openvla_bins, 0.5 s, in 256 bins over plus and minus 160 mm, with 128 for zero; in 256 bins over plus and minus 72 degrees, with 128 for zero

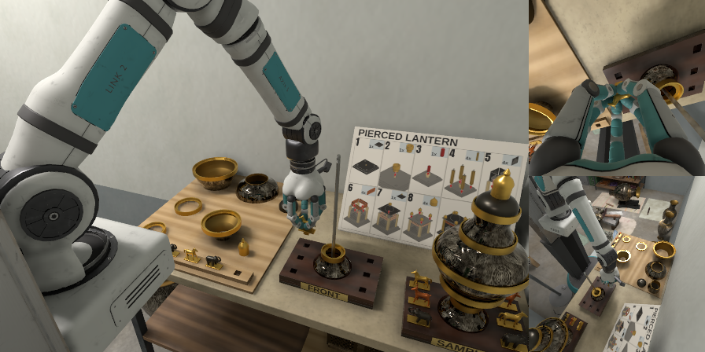R 102 117 902, 7 89 45, -14 45 -88, 10, tips 0 -13 145, 13 -6 146, 7 12 146, -7 10 145, -11 -4 145. Base. Camera 641, -5 -88 -48

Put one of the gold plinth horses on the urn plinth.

129 148 139 128 128 128 11 128 128 128 128 128 128 128 128 128 128 128 128 128 128 128 128 128 128
